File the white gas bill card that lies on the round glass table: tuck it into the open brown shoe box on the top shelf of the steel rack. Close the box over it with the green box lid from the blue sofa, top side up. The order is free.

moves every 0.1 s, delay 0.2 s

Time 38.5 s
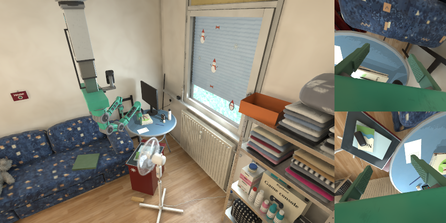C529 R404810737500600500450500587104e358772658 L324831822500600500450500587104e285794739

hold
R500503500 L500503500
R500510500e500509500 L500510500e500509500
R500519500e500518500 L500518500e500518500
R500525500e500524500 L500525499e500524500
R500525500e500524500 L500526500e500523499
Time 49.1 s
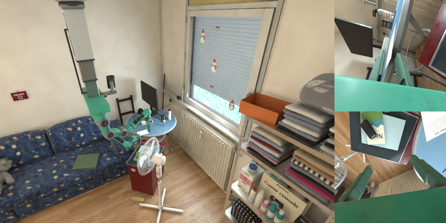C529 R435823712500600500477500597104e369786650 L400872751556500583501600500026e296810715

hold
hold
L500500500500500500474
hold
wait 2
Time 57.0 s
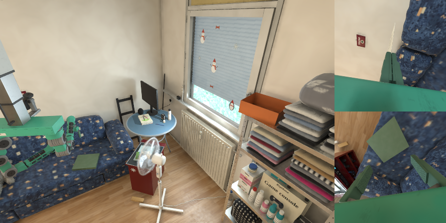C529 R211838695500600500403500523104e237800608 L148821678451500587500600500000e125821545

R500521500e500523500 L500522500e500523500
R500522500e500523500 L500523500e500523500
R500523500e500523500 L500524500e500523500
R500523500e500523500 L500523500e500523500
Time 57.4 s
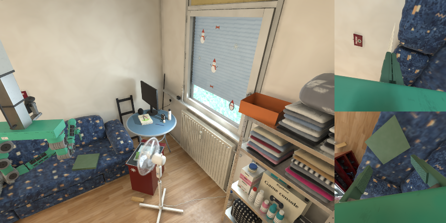C529 R211845695500600500403500523104e237806608 L148829678451500587500600500000e125828545

R500524500e500523500 L500523500e500523500
R500522500e500522500 L500521500e500523500
R500522500e500522500 L500521500e500523500
R500521500e500522500 L500521500e500522500
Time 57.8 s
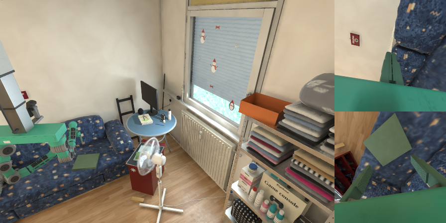C529 R211856695500600500403500523104e237818608 L148840678451500587500600500000e125840545

R500522500e500522500 L500522500e500522500
R500523500e500523500 L500523500e500522500
R500523500e500523500 L500524500e500523500
R500522500e500523500 L500522500e500523500
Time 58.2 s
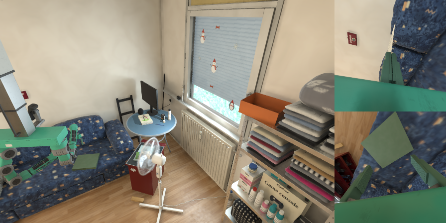C529 R211864695500600500403500523104e237825608 L148847678451500587500600500000e125846545

R500521500e500522500 L500522500e500523500
R500522500e500523500 L500522500e500523500
R500520500e500522501 L500520500e500523500
R500516500e500519501 L500515500e500521500
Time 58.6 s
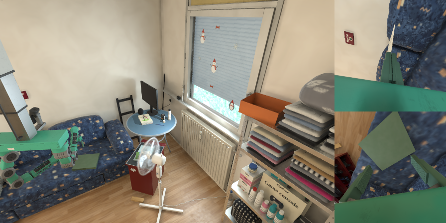C529 R211873695500600500403500523104e237834608 L148857678451500587500600500000e125856545

R500510500e500512501 L500510500e500514500
hold
hold
hold
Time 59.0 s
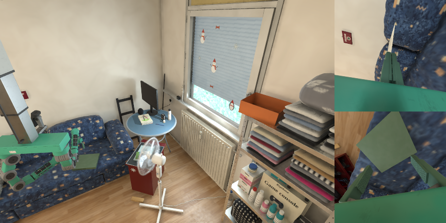C529 R211879695500600500403500523104e237842609 L148862678451500587500600500000e125864545

hold
hold
R513501504502499494460 L500495508498498498500
R528502509503497488460 L499488517496497496500
R547500513504494480460 L501477528493496494500
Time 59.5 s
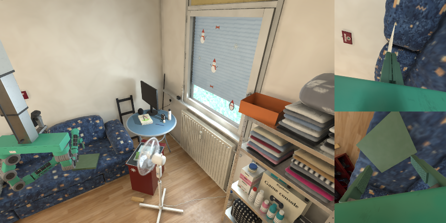C529 R211879695500600500403500523104e237842608 L148862678451500587500600500000e125864545

R560496516504493475500 L502471533490497493500
R566490514504492471500 L504463536489498491500
R567485511502492469460 L506460535489501491500
R564478508500492469462 L508456532490504492500
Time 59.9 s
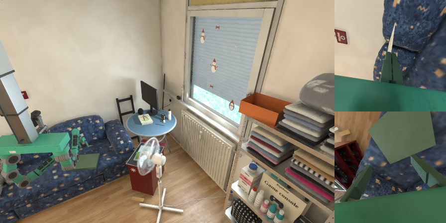C529 R227879699523597505404522517102e238841608 L148854687447511584507599492000e132864555

R561473505498493468500 L510452530491507493500
R557466503495493468500 L511446528492510493500
R553461501493494468500 L513441525493512494500
R547456500492495468500 L514437521495514496500
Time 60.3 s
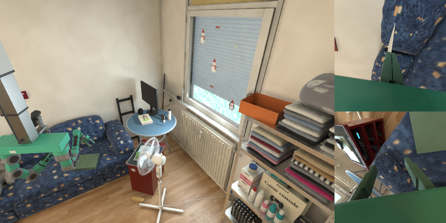C529 R253870702560579509420560507067e239841607 L151837701452529583517596477000e141860573

R542454497491495467500 L514433517496516497500
R536449495489496467500 L514426512498518499500
R530446494488498467500 L514421506501520500500
R523444494487500467500 L515418500503521502500
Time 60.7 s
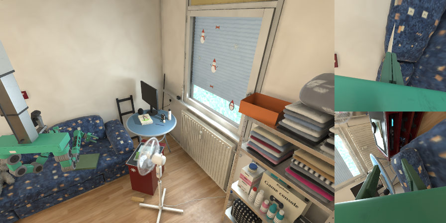C529 R273854702588547508453588492056e240840606 L157812710471538588518592466000e147850590

R516444494486501468500 L515418494505521504500
R508442493486503468500 L512431490505518504500
R502442493485505468500 L509449490505514504500
R494444493484506468500 L504473494
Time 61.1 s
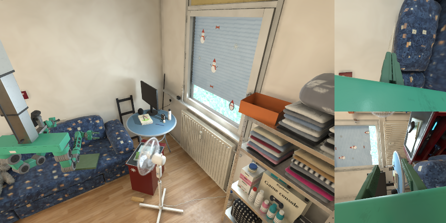C529 R283828699600501504500596471056e241840605 L164775710498534594503594466000e149833605

R488446493484507468500 L502490497
R480448493485509468500
R474451494485511468500
R467455496485512468500
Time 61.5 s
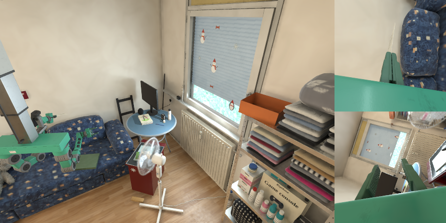C529 R281808697593464501531582452056e242841604 L165765708506531595498595469000e149830607

R462460497486514468500
R457466497487515469500
R453471498488516469500
R449478499489517468500
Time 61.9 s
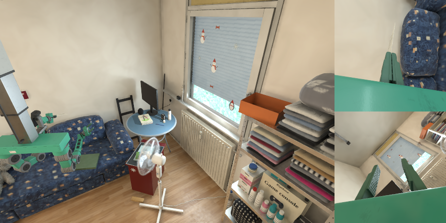C529 R267788695566425499551546427056e243842603 L165765708506531595498595469000e149830607

R446483501491518468500
R444491502492519469500
R441497503494519468500
R441505503495519468500
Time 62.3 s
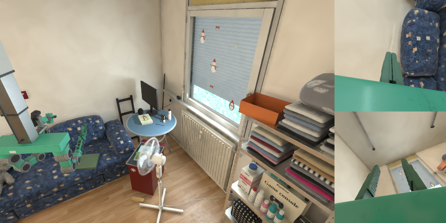C529 R246780695529404501544513411056e244844602 L165765707506531595498595469000e149830607

R441512504497520468500
R442520505499520469500
R443526506500519468500
R445533506502519468500
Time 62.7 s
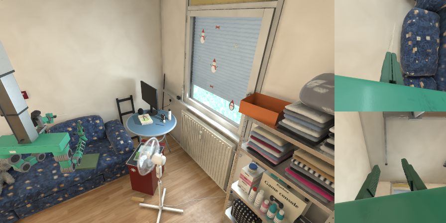C529 R225781697492400505522494403056e245846600 L165765708506531595498595469000e149830607

R448539505503519468500
R451546505505518467500
R455552506507517467500
R461557506509516467500
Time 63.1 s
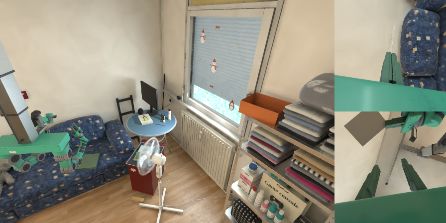C529 R201796700449415513487493401056e246848598 L165765708506531595498595469000e149830607

R465560505510514467500
R471565504510513467500
R476568503512512467500
R482571503513510466500
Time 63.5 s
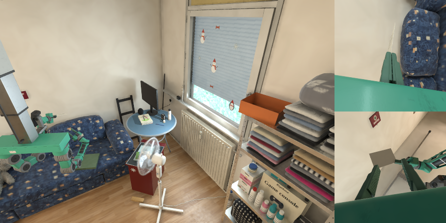C529 R185819703419444519468515407056e247850596 L165765708506531595498595469000e149830607

R488573503514508466500
R495573502515506467500
R501574500515504467500
R508574499516502466500
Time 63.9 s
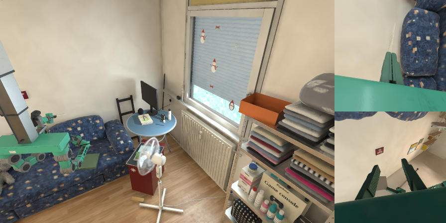C529 R179844704406477524468542415056e248852595 L165765708506531595498595469000e149830607

R513573498516501466500
R519571498516499466500
R524570497516496467500
R531568496516494466500
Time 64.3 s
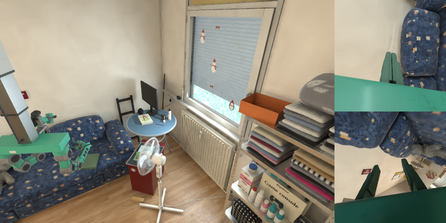C529 R182878703406521528496572431056e249854592 L165765708506531595498595469000e149830607

R535564496515493467500
R540560495515491467500
R542556495514489468500
R537543496511490473500
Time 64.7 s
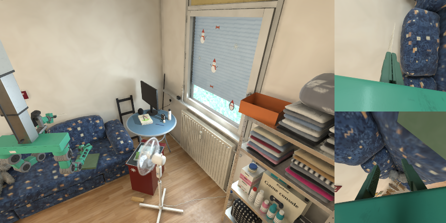C529 R193902702420552528532578446056e249855590 L165765708506531595498595469000e149830607

R529530497508492480500
R516515498504496489500
hold
R500501500500500499500
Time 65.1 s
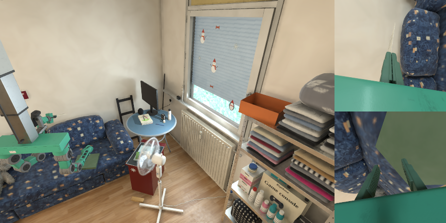C529 R208920700440574529566567465056e250855589 L165765708506531595498595469000e149830607

hold
hold
hold
R500506500
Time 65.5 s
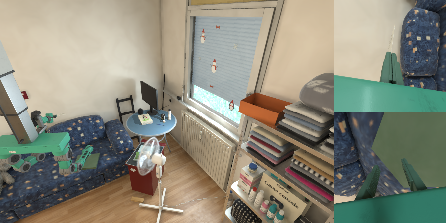C529 R209921699442576529569564466056e250855588 L165765708506531595498595469000e149830607

R499513501
R499522502500501500500
R499525503
R499524501
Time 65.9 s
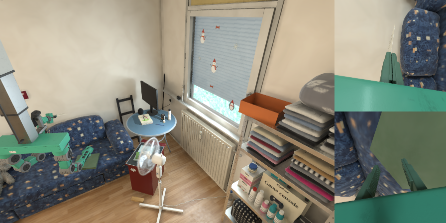C529 R209926700442576529569564466056e250855590 L165765708506531595498595469000e149830607

R500518500 L500500500500501500500
R503513495
R507511489
R512511479
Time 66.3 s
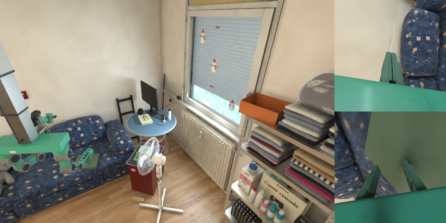C529 R209933700442576529568565466055e250855592 L165765708506531595498595469000e149830607

R518512469
R521514462
R518510464
R511499474
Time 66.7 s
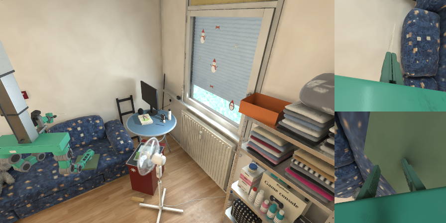C529 R213933695442576531568565467054e250857586 L165765708507531595498595469000e148830607

R505488484498501500500
R509482489501504502500
R518481489504508505500
R527490483506512506500
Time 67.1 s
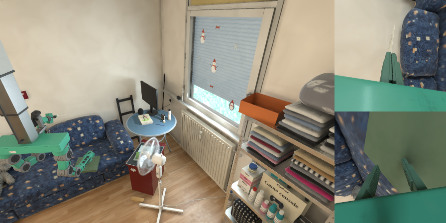C529 R217930686443576531568565466056e251858576 L165765707507531595498595469000e148830607

R530497479507514507500
R531501477507515507500
R531501478508515508500
R532500480508515507500
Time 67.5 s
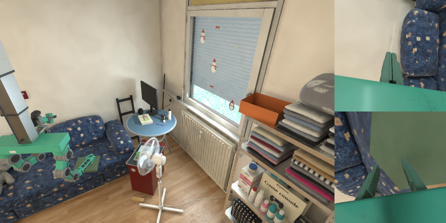C529 R227927679443568546556573461056e251858562 L165765707507531595498595469000e148830607

R533500479508515507500
R533500479508515507500
R533500478508516508500
R533500478508516507500
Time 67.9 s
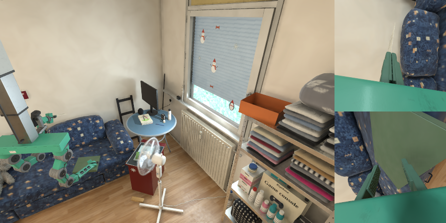C529 R242927669450555567538584460056e244857544 L165765708507531595498595469000e148830607

R533500478508515507500
R534500478508515507500
R533500479508514507500
R527500483506512506500
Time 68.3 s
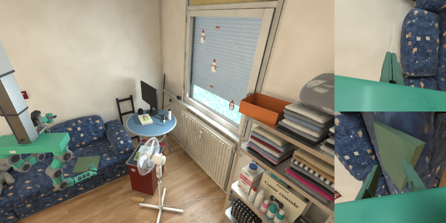C529 R254927661459544580523590463056e236855539 L165765708507531595498595469000e148830607

R520500487505509504500
R510500494502505502500
R504500498
hold
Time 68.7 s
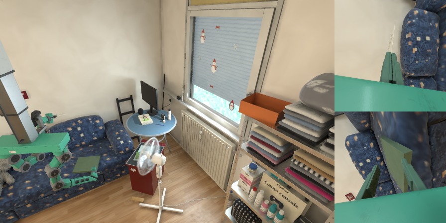C529 R264927654470534589511594468056e227854540 L165765708506531595498595469000e148830607

hold
hold
R500506500504500501500
R500513499508500503500
R500521498512500505500
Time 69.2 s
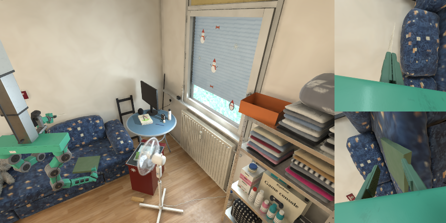C529 R264926654470534589510594468056e228855541 L165765708506531595498595469000e148830607

R501525498515500506500
R501528497517500506500
R501526499517500506500
R499521507514501505500
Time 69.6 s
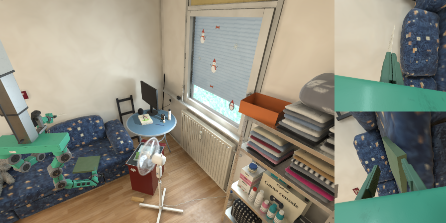C529 R264935653468515594504599486056e235862550 L165765708506531595498595469000e148830607

R496515516509501503500
R491508522504500502500
R490503524
R491501520500500500500
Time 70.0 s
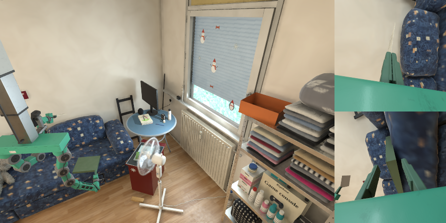C529 R264943655469497595498600503056e245866559 L165765708506531595498595469000e149830607

R494501515
R497500508
hold
hold
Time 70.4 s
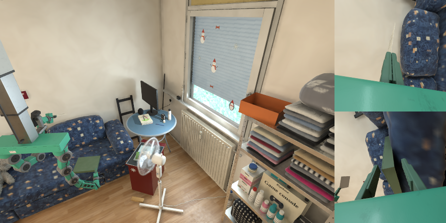C529 R260943664469495595497600505056e250867563 L165765708506531595498595469000e148830607

hold
hold
hold
R501500500
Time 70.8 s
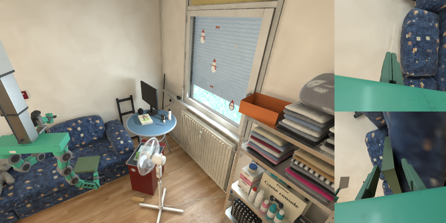C529 R260943665469495595498600504056e250867563 L165765708506531595498595469000e148830607

R501500500
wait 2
R500500500500500500460
R500500500500500500460
R500500500500500500460
hold
R500500500500500500460
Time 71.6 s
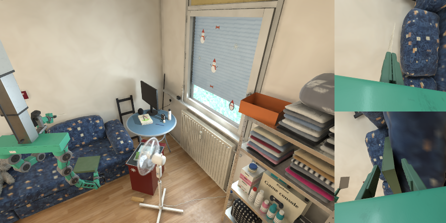C529 R261943665469495595498600504056e250867563 L165765708506531595498595469000e148830607

R500500500500500500460
R500500500500500500463
hold
hold
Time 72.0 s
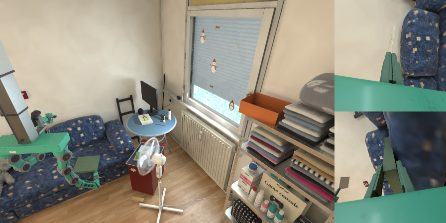C529 R261943665469495595498600504030e250867563 L165765708506531595498595469000e148830607

hold
R500496500
R500488500
R500477500499500499500
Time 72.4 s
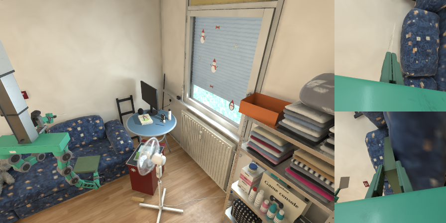C529 R261943665469495595498600504029e250867563 L165765708506531595498595469000e148830607

R500467499
R499459500499499500500
R498455502499499500500
R496451504499498500500
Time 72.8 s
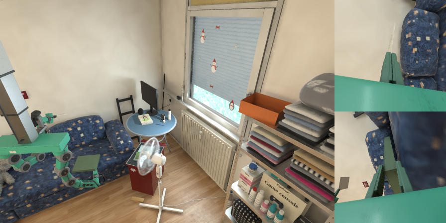C529 R260933665469498595499600502029e242864552 L165765708507531595498595469000e148830607

R494449506500497500500
R491446508501496500500
R489445510501496501500
R487444510501495501500
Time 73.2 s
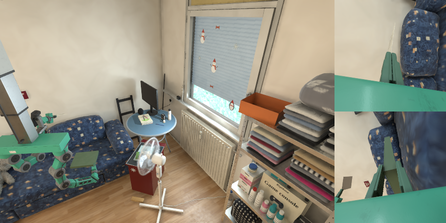C529 R259914666466500594500600500029e236858542 L165765708506531595498595469000e148830607

R486443511501494501500
R487444511501494500500
R487442512501495501500
R487443511500495501500
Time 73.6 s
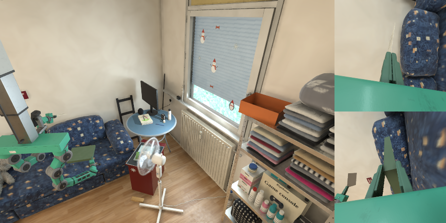C529 R254894670460500592500600500029e235855538 L165765708506531595498595469000e148830607

R486443511500495501500e505497498
R487444510501495500500e506500501
R487444511501495500500e507500504
R487443511501494500500e508501509
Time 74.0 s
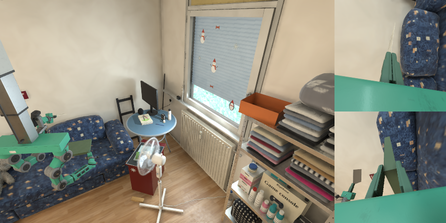C529 R249871675454500589500600500029e237852536 L165765708506531595498595469000e149830607

R487443511500494501500e510504513
R486443511500495501500e510505516
R486443511501495501500
R487443510501495501500
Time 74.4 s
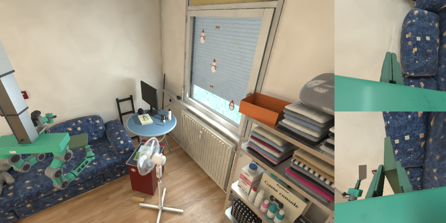C529 R243845680446500584500600500029e241853540 L165765708506531595498595469000e149830607

R487443510501494501500
R487443511500495500500
R487444511500495500500
R489450509500496501500
